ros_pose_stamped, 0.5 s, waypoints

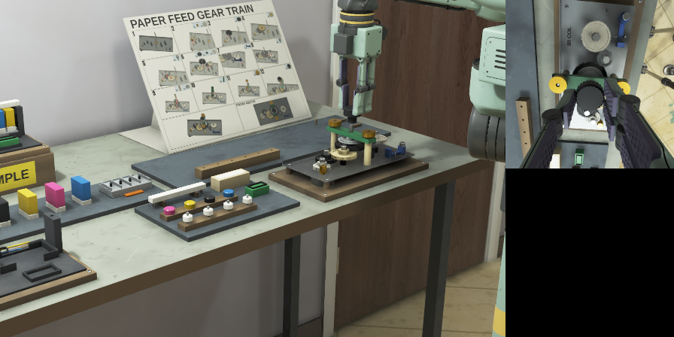R 564 6 144, 0 0 -100, -100 -8 0, 32. Base. Camera -505 1156 570, 72 -61 -34, -64 -77 1
pose: {position: {x: 0.5641, y: 0.0055, z: 0.1441}, orientation: {x: 0.734, y: -0.680, z: -0.001, w: 0.001}}
gripper: {position: 0.0319}
base: {forward: 0.0000, left: 0.0000, turn_left: 0.000}

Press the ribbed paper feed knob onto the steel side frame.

pose: {position: {x: 0.5642, y: 0.0062, z: 0.1348}, orientation: {x: 0.734, y: -0.679, z: 0.000, w: 0.001}}
gripper: {position: 0.0000}
